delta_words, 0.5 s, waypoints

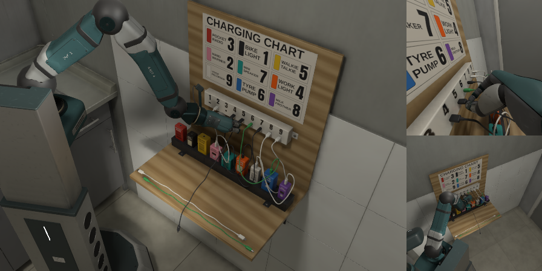R 116 925 1078, 60 57 55, 68 -1 -73, 0, tips 16 39 124, 16 54 125, 6 43 73. Base. Camera 1989, 0 67 74, 100 0 0

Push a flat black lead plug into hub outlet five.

R right 2 away 2 tipaway 0 open 1t501512496i502488495m500500495 B500500500
